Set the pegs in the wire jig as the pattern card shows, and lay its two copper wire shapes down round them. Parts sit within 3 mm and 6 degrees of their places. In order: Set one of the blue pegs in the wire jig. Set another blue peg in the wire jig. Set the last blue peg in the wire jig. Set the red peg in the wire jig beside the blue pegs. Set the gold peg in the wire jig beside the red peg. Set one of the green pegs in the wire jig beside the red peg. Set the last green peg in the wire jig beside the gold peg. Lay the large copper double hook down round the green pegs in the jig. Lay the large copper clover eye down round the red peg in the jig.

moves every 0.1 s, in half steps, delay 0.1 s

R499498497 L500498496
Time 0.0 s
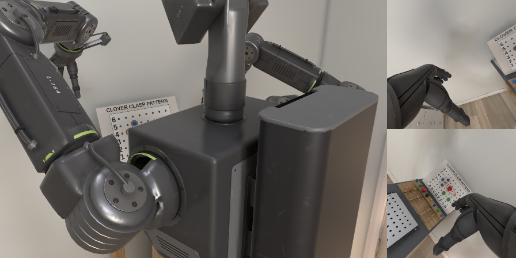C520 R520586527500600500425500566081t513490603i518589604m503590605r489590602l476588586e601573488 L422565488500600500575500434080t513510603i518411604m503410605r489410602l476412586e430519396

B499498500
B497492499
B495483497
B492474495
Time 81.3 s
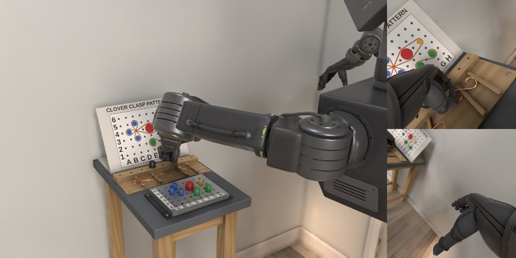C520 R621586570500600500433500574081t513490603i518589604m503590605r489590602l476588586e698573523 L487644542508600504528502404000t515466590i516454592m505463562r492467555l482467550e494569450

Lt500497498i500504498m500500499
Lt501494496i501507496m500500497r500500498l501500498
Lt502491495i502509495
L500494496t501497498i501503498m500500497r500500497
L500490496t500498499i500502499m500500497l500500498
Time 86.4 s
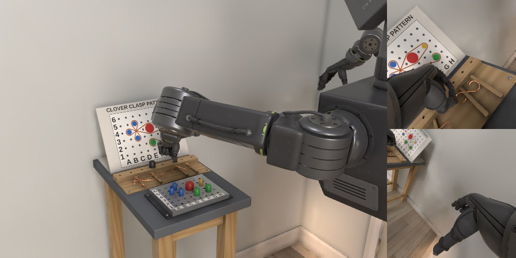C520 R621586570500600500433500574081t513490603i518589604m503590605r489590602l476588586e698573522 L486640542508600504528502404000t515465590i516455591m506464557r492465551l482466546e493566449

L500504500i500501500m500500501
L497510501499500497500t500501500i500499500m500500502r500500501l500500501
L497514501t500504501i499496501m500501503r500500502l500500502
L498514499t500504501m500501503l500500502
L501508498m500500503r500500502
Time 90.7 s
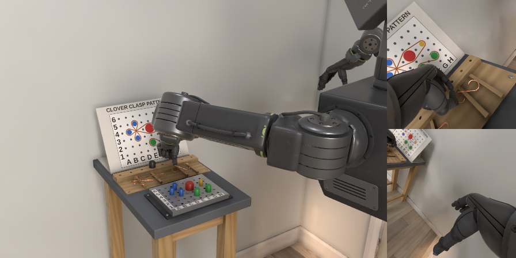C520 R621586570500600500433500574081t513490603i518589604m503590605r489590602l476588586e698573522 L486642543509600504528501404000t514468590i515453592m505463562r492466554l482466547e494569449

Li500499500
hold
hold
L503500495
L504504493
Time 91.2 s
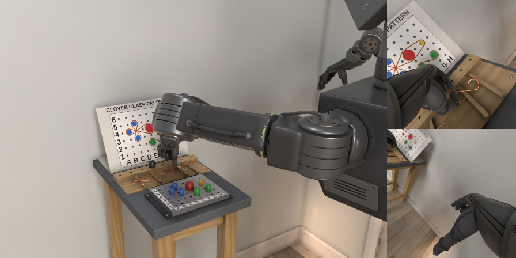C520 R621586570500600500433500574081t513490603i518589604m503590605r489590602l476588586e698573522 L486642543509600504528501404000t514469591i515452592m505463562r492466555l483467550e494569450

L502506492
L501508494502500501500
hold
hold
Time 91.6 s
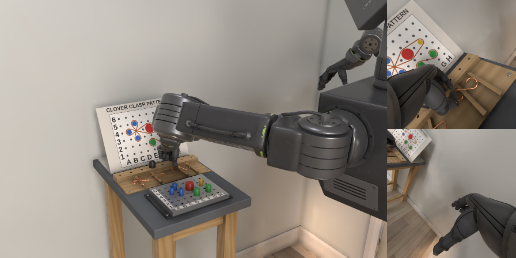C520 R621586570500600500433500574081t513490603i518589604m503590605r489590602l476588586e698573522 L486644542508600504528502404000t514469591i515452592m505463562r492466555l483467550e494569449

hold
Lt500497500i500503500
Lt500495500i500505500
Lt500495500
Lt500500499i500501499
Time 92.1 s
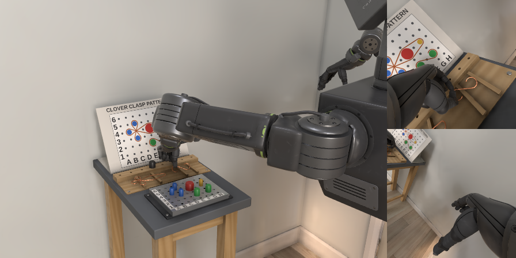C520 R621586570500600500433500574081t513490603i518589604m503590605r489590602l476588586e698573522 L486644542508600505528502404000t514466591i516454592m505463562r492466555l483467550e494569449

Lt501497498i501504498r500500499
Lt501494496i501507496m500500497r500500498l500500498
Lt502491496i502508496r500500497
Lt501497499i501503499l501500498
Lt500498499i499501500m500500497r500500498l501500498
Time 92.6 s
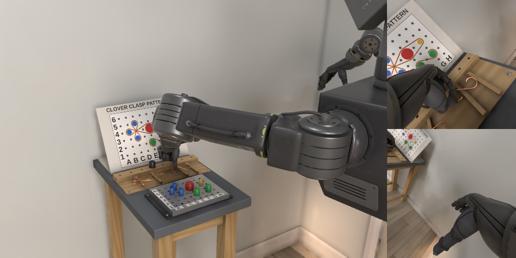C520 R621586570500600500433500574081t513490603i518589604m503590605r489590602l476588586e698573522 L486644542508600505528502404000t515464590i519457591m505463559r492466553l482467548e494569449

L502494497t500499499i497500500r500500498l500500498
L502490497i499501499
L502484497r499499499l500499499
L499482497l500499500
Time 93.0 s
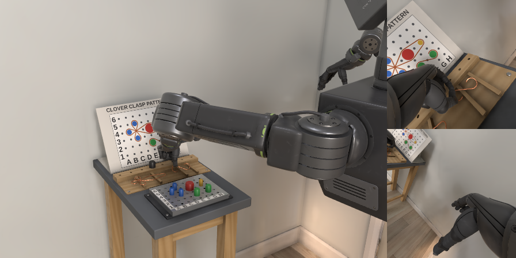C520 R621586570500600500433500574081t513490603i518589604m503590605r489590602l476588586e698573522 L487643542508600505528502404000t514465590i516456592m505463557r492466551l482467546e493569449

L499480497
L499480497m500500501
L501484498
hold
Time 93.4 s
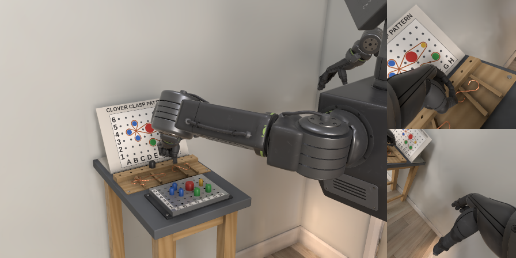C520 R621586570500600500433500574081t513490603i518589604m503590605r489590602l476588586e698573522 L486640542508600505528502404000t514465590i516456591m505463557r491466551l482466546e493567449

L502496497
Le503496506
hold
hold
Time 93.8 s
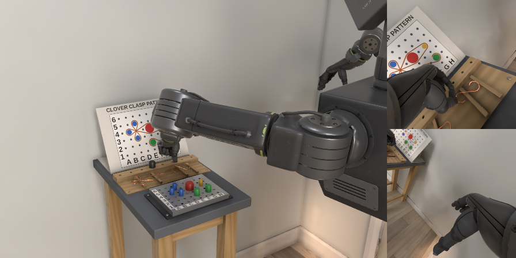C520 R621586570500600500433500574081t513490603i518589604m503590605r489590602l476588586e698573522 L487639542508600505528502404000t514465590i516456591m505463557r491466551l482466546e493567448

hold
hold
L498504499t500499499i500501499
L497510501498500499500t500501500i500498500m500500502r500500502l500500501
L497516501t500504500i499496500m500499503l500501503
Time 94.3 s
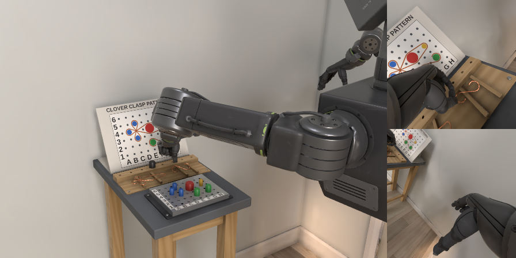C520 R621586570500600500433500574081t513490603i518589604m503590605r489590602l476588586e698573522 L487640542508600505528502404000t514465590i516455591m505463557r491466551l482466546e493566449

L497516501t500504500i499496500m500499503l500501504
Lm500500502r500500502l500501502
Ll500500501
Lm500500501r500500502
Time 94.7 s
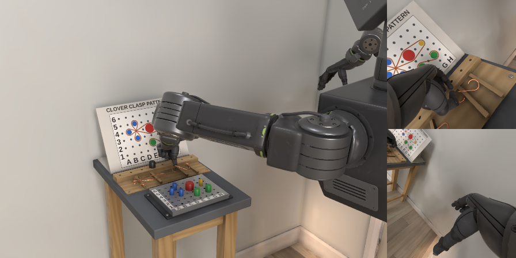C520 R621586570500600500433500574081t513490603i518589604m503590605r489590602l476588586e698573522 L486642543509600504528501404000t514469590i515451591m505463561r491466554l482467550e494569450

Lm500500501
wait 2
L502506497503500499500
L502512497
L502516497
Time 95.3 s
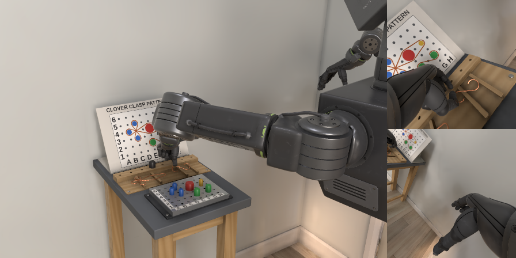C520 R621586570500600500433500574081t513490603i518589604m503590605r489590602l476588586e698573522 L486643543509600504528502404000t514469590i515451591m505463562r491466555l482467550e494569450

L501514498
L501510498
hold
hold
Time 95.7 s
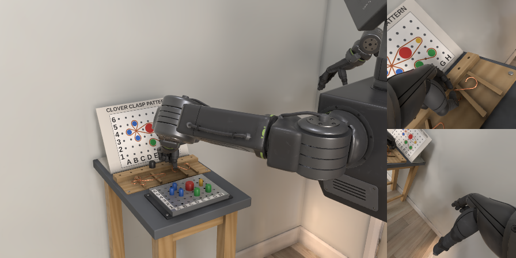C520 R621586570500600500433500574081t513490603i518589604m503590605r489590602l476588586e698573522 L486645543509599505528502404000t514469590i515451591m505463562r491466555l482467550e494571450

Lt500498500i500502500
Lt500496501i500504501
hold
Lt500496500i500504500
Lt500500499i500501499
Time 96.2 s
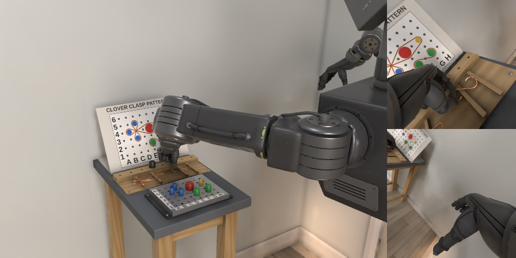C520 R621586570500600500433500574081t513490603i518589604m503590605r489590602l476588586e698573522 L486645543509599505528502404000t514466591i515454592m505463562r491466555l482467550e494571450

Lt501497497i501504497m500500499r500500499l501500499
Lt501496497i501504497m500500498r500500498l501499498
Li501504498m500500497l501500498
Lr500500498l500500498
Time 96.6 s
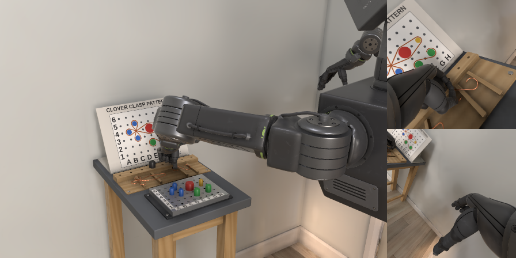C520 R621586570500600500433500574081t513490603i518589604m503590605r489590602l476588586e698573522 L486646543509599505528502404000t515465590i516455591m505463561r491466554l482467549e494571450

L501494498m500500498r500500498l500500498
L501490498m500500498r500500498
L501484498l500499499
L502480497
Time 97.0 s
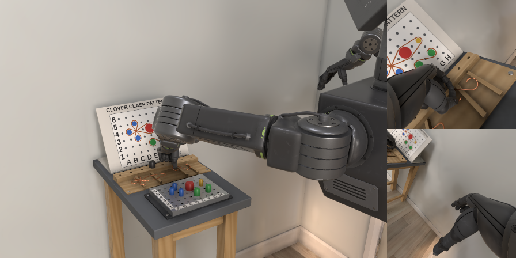C520 R621586570500600500433500574081t513490603i518589604m503590605r489590602l476588586e698573522 L486645543509599505528502404000t515465590i516456591m505463558r492466552l482467547e494571450

L500478496
L499478497
L499484497
hold
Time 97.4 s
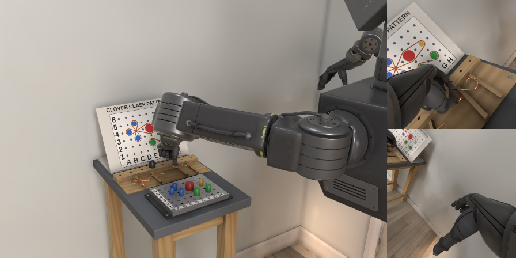C520 R621586570500600500433500574081t513490603i518589604m503590605r489590602l476588586e698573522 L486642543509599505528502404000t515465590i516456591m505463557r492466551l482466546e494569449

hold
hold
L508498493
L516498488
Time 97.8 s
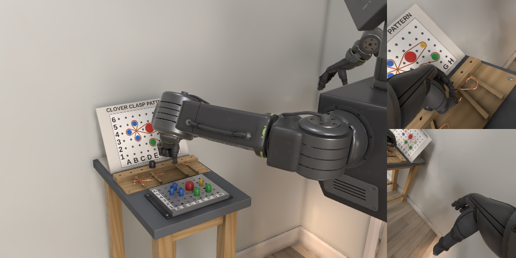C520 R621586570500600500433500574081t513490603i518589604m503590605r489590602l476588586e698573522 L486641543509599505528502404000t515465590i516456591m505463557r492466551l482466546e494568449

L521500484495492497500
L521500484491484492500e507480508
L519504488482476487500e514488520
L517506491480470483500e518492524
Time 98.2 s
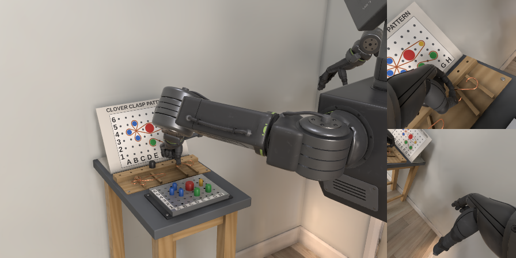C520 R621586570500600500433500574081t513490603i518589604m503590605r489590602l476588586e698573522 L490641541511599502533498406000t515465590i516456591m505463557r492466551l482466546e494566449

L510510494476466481500
L505514496476466481500
L502518497481472484500
L500520496487482490500
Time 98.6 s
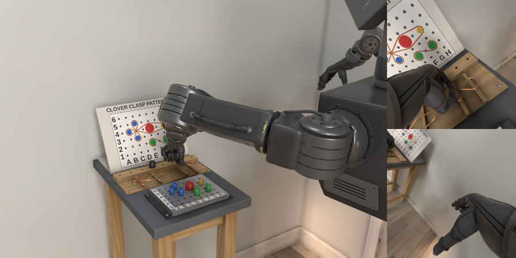C520 R621586570500600500433500574081t513490603i518589604m503590605r489590602l476588586e698573522 L491643540522597492549482415000t515465590i516456591m505463557r492466551l482466546e496566453

L501520498
L499516497
hold
hold
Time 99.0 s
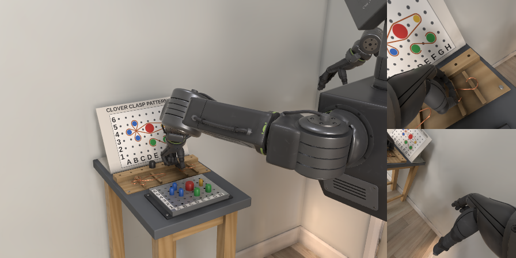C520 R621586570500600500433500574081t513490603i518589604m503590605r489590602l476588586e698573522 L492646540526596490553477418000t515466590i516456591m505463557r492466551l482466546e498569456

hold
hold
L499500497
hold
hold
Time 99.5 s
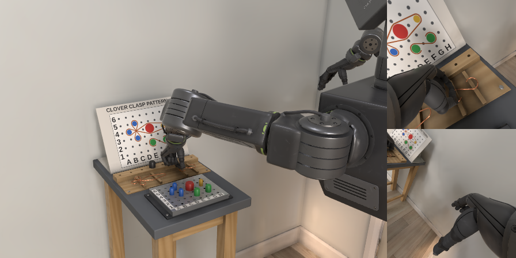C520 R621586570500600500433500574081t513490603i518589604m503590605r489590602l476588586e698573522 L492646540526596490553477418000t515466590i516456591m505463557r492466551l482466546e498569456

hold
L499498497
hold
hold
hold
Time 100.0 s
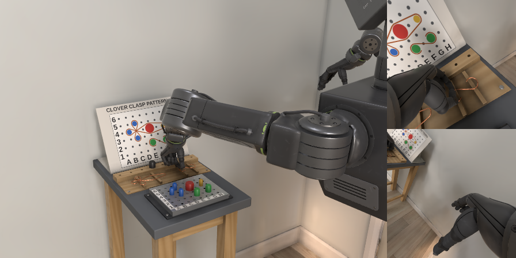C520 R621586570500600500433500574081t513490603i518589604m503590605r489590602l476588586e698573522 L491646540526596490553477418000t515466590i516456591m505463557r492466551l482466546e498569456

Lt501497499i500502500
Lt500499500i500501500
Lt500501500i500499500
Lt500502500i500498500
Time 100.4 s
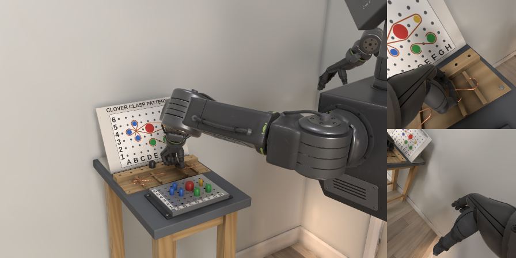C520 R621586570500600500433500574081t513490603i518589604m503590605r489590602l476588586e698573522 L491646540526596490553477418000t515466590i516456592m505463557r492466551l482466546e498569456

Lt500503500i500497500
Lt500503500i500497500
Li500497500
Li500497500
L502498497
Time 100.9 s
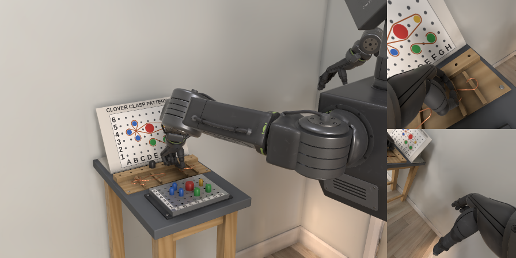C520 R621586570500600500433500574081t513490603i518589604m503590605r489590602l476588586e698573522 L491646540526596490553477418000t515469590i516453591m505463557r492466551l482466546e498569456

L504490498
L506482497502502501500t500499500
L508482498506514501500i499500500m500500501r500500501l500500501
L508486498512526503500t500499500m500500503r500500502
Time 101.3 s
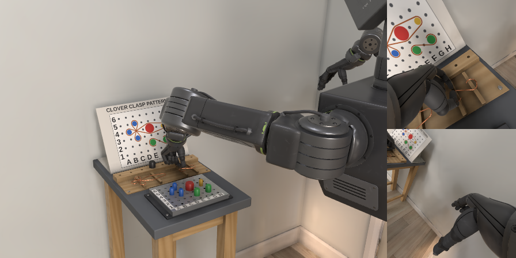C520 R621586570500600500433500574081t513490603i518589604m503590605r489590602l476588586e698573522 L492644540525596490552478418000t515469590i516451591m505463557r492466551l482466546e498568455

L506494497517534503500t500501500m500500504r500501502l500500501
L506496497519538504500m500501503r500501502l500500501
L506498497519540504500i500500501m500500502r500500502l500500501
L508498498519540504500l500500501
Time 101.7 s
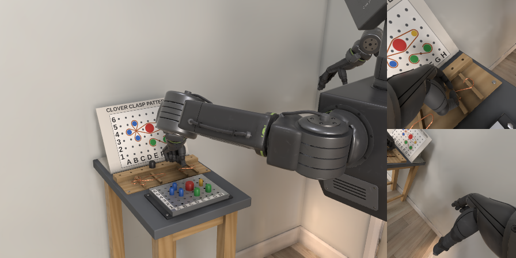C520 R621586570500600500433500574081t513490603i518589604m503590605r489590602l476588586e698573522 L493643540522597494536486408000t515469590i515451591m505464561r492467554l481466548e495569452

L508498498519540504500m500500501l500500501
L508498498517540503500m500500501r500500501
L508498498517540503500
L508500498517536503500l501501502
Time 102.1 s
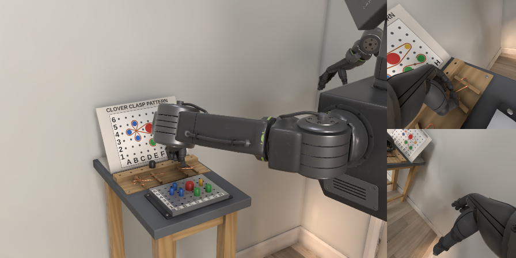C520 R621586570500600500433500574081t513490603i518589604m503590605r489590602l476588586e698573522 L494643540518598499514496401000t515469590i515451592m505464562r492466555l481466549e493573448

L511502497512526503500
L515504497508516502500l501500501e500512500
L513502498l501500500e502500501
hold
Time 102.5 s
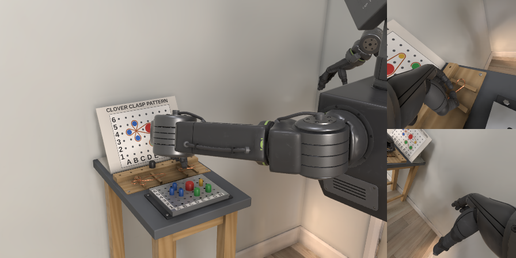C520 R621586570500600500433500574081t513490603i518589604m503590605r489590602l476588586e698573522 L496644541517599503499503400000t515469590i515451592m505464562r492466555l482467550e492578446

hold
L501498498
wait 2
L501502498500496500500
L502508501501492498500
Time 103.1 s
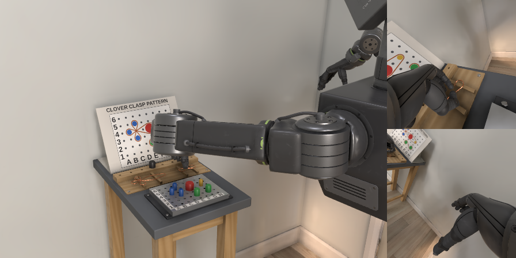C520 R621586570500600500433500574081t513490603i518589604m503590605r489590602l476588586e698573522 L497644541517599503499503400000t515469590i515451592m505464562r492466555l483467550e492578446

L502514501501490498500
L502516501501490498500
L503512499
L501506498500496500500
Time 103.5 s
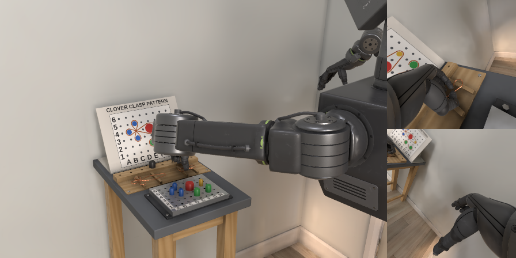C520 R621586570500600500433500574081t513490603i518589604m503590605r489590602l476588586e698573522 L497646541518598504504503400000t515469590i515451592m505464562r492466555l483467550e493578446

hold
Li500501500
Lt500496501i501505500
hold
Lt500496500i501505499
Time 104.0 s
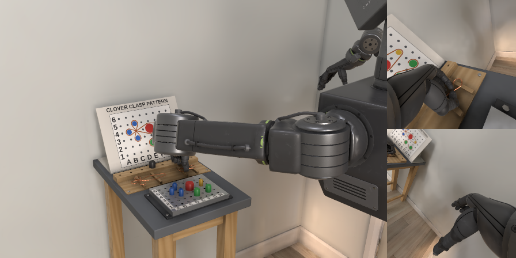C520 R621586570500600500433500574081t513490603i518589604m503590605r489590602l476588586e698573522 L497647542518598504505503400000t515469590i516452592m505464562r492466555l483467550e493578447

Lt500500499i500501499
Lt500498498i500503498m500500499l500500499
Lt500497498i500504498m500500498r500500498l500500498
Lm500500497
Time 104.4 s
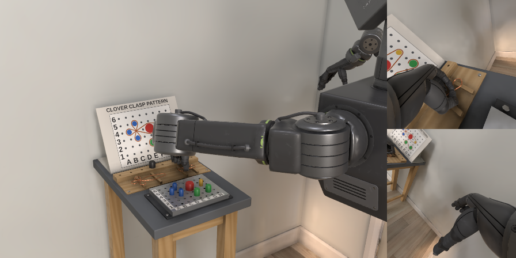C520 R621586570500600500433500574081t513490603i518589604m503590605r489590602l476588586e698573522 L497647542518598504505503400000t515466590i516456591m505464562r492466555l482467550e493578447

Lt501497498m500500497r500500497l500500498
L501498498t501496498m500500497l500500498
L501494498r500500498
L501488498t501495498i501504498m500500498r500499498l500499498
L499482497
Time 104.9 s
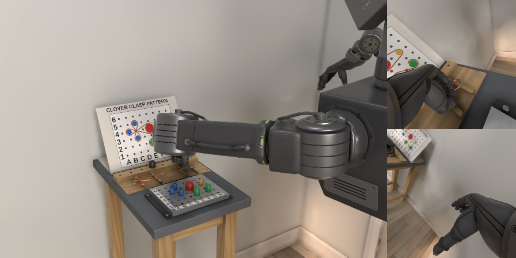C520 R621586570500600500433500574081t513490603i518589604m503590605r489590602l476588586e698573522 L497647542518598504505503400000t515466590i516457591m505463558r492467552l482467547e493578447

L500478496t501494497i501505497m500500498r500499498l500499498
L500478496
L502482497t501493496i501506496m500500498r500500498l500499498
hold
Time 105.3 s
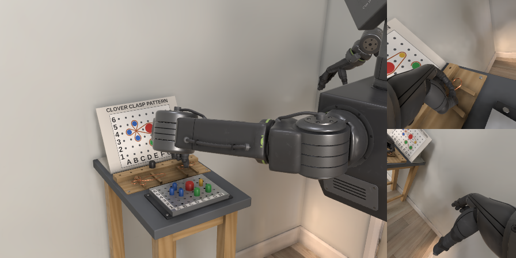C520 R621586570500600500433500574081t513490603i518589604m503590605r489590602l476588586e698573522 L497644542517598504505503400000t515466590i516457592m506463556r492465550l482466545e492576446

hold
Lm500499498r500499499l500500499
L499498497
hold
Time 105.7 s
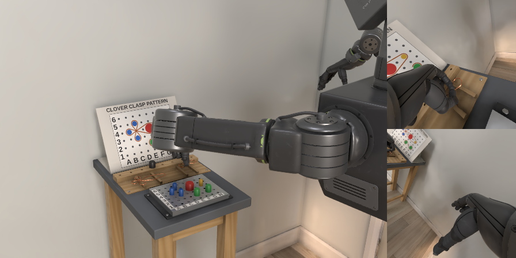C520 R621586570500600500433500574081t513490603i518589604m503590605r489590602l476588586e698573522 L497642542518598504505503400000t515465590i517457591m506463553r492465548l482465543e492575446

L499496497
L500488496r499499499
L502480492499500502500
L505474484
L508472475500500504500
